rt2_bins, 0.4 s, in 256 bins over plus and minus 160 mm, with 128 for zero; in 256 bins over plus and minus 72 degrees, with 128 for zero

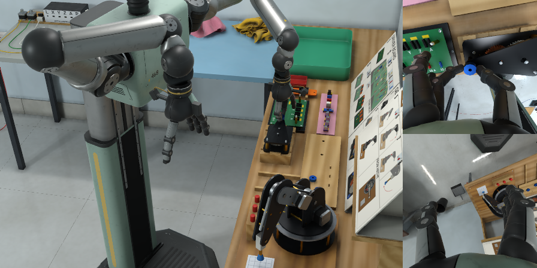R 400 -295 456, 1 -1 -100, 0 100 -1, 126, tips 0 -75 145, 23 74 147, 0 74 147, -23 74 147. L 333 436 97, 1 2 -100, 12 -99 -2, 21, tips 0 21 145, 23 -78 145, 0 -18 147, -23 -78 145. Camera 1134 -1301 1353, -46 68 -57, 84 54 -4

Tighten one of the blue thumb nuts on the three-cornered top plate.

0 128 128 128 128 128 128 0 128 128 128 128 128 128 128 128 128 128 128 128 129 128 128 128 129 167 202 128 131 128 128 128 128 128 126 128 128 128 128
